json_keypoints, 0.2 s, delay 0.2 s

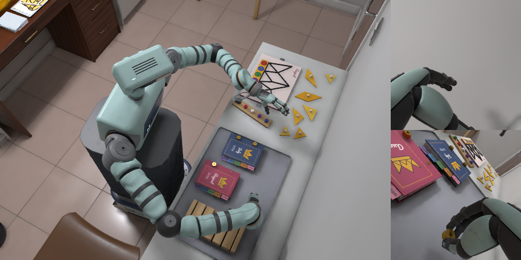R 596 -170 62, 1 -1 -100, 7 100 -1, 9, tips 13 29 104, 20 53 105, 5 50 105. L 593 199 227, 63 -20 -75, -72 22 -66, 81, tips 13 10 103, 20 -89 104, 6 -90 105. Base. Camera 546 -639 1438, -18 46 -87, 94 33 -2
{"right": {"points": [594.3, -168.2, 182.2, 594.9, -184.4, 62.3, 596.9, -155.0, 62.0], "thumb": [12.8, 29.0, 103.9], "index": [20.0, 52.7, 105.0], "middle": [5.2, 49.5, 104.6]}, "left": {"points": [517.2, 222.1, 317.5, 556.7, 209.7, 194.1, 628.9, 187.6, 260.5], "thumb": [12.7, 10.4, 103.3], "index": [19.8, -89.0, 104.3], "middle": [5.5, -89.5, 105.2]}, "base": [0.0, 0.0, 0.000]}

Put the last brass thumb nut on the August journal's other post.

{"right": {"points": [530.3, -98.0, 189.2, 530.7, -107.9, 69.2, 530.0, -87.9, 69.2], "thumb": [13.9, 42.1, 99.6], "index": [18.8, 45.6, 102.9], "middle": [5.3, 43.7, 102.1]}, "left": {"points": [517.5, 222.1, 317.3, 556.9, 209.7, 193.9, 629.3, 187.6, 260.3], "thumb": [12.7, 10.3, 103.3], "middle": [5.6, -89.5, 105.3]}, "base": [0.1, 0.0, 0.000]}
